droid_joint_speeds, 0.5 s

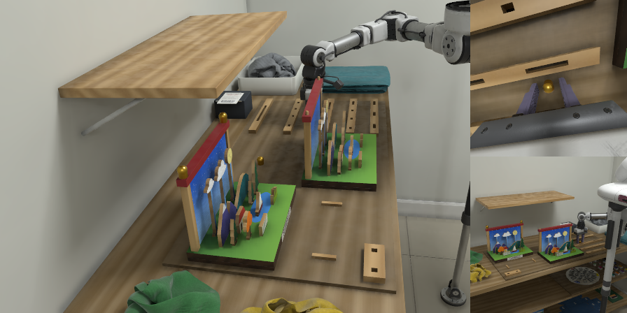R joints 64 89 -96 116 -93 86 -130, 675 -45 27, -1 0 -100, -4 100 0, 41. Torso joints 632. Base. Camera 466 1376 635, 30 -84 -45, -95 -29 -9

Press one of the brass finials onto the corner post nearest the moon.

[0.00, -0.01, -0.01, 0.00, -0.01, -0.01, 0.00, 1.00, 0.000, 0.000, 0.000, 0.000]
